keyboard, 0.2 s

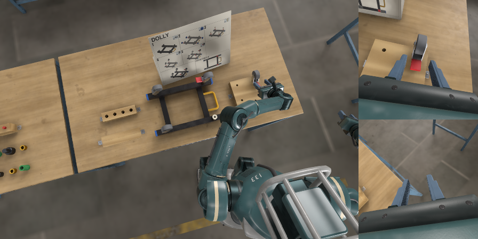R 768 930 184, 26 73 63, 93 0 -38, 38. L 431 1039 380, -17 71 68, 97 0 25, 50. Base. Camera 1990, 0 98 17, 100 0 0

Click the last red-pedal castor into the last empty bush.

L> a3 f12 w15
